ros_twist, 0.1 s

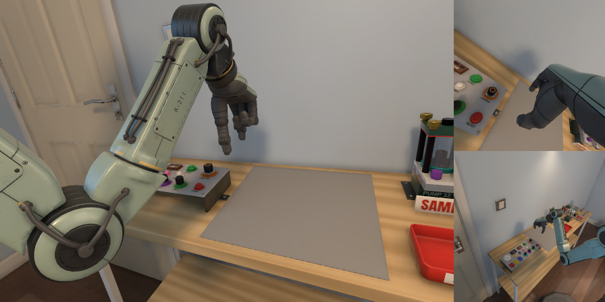R 597 78 152, 0 0 -100, 91 42 0, 46, tips 19 11 149, 20 101 150, 7 52 90, -13 49 79. Camera 244 -345 333, 57 74 -35, 76 -64 -12

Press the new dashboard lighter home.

finished: true
